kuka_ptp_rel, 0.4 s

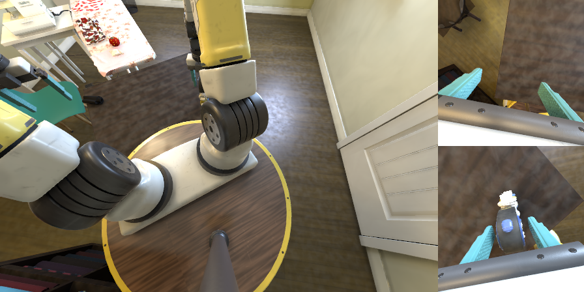R joints -3 34 -19 121 4 24 16, 507 -247 161, 0 1 -100, -53 -85 0, 66. L joints 17 24 -3 103 -10 49 -14, 551 343 290, 0 0 -100, 0 -100 0, 110. Camera -81 -29 708, 38 -21 -90, -47 -88 0

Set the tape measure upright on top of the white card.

R: PTP_REL {A1 -0.95, A2 -1.78, A3 -0.74, A4 0.03, A5 -0.50, A6 1.81, A7 0.50}
